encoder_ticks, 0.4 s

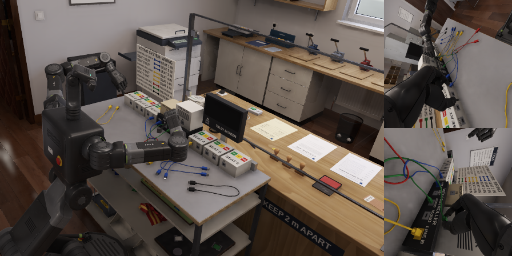R joints 93 26 -88 86 66 -33 -26, 640 15 985, 70 4 -71, 8 99 13, 1, tips 13 34 125, 17 55 127, 6 45 63, -10 43 56, -22 42 51. L joints 134 66 -121 75 -41 77 88, 507 402 1073, 34 0 -94, 0 100 0, 20, tips 15 -22 125, 15 -71 125, 6 -43 74, -10 -40 66, -21 -39 60. Torso joints 251. Base. Camera -513 -1277 1941, 62 62 -49, 74 -67 9
3102,2347,1042,3027,2794,1674,1752,1,13,34,125,17,55,127,6,45,63,-10,43,56,-22,42,51,3568,2802,666,2906,1579,2928,3049,20,15,-22,125,15,-71,125,6,-43,74,-10,-40,66,-21,-39,60,251,0,0,2048

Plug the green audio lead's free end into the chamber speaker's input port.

3103,2349,1042,3029,2795,1674,1752,0,17,47,121,18,42,122,6,44,63,-10,42,56,-21,41,51,3568,2801,666,2906,1579,2928,3049,20,15,-22,125,15,-72,125,6,-43,74,-10,-40,66,-21,-39,60,251,0,0,2048
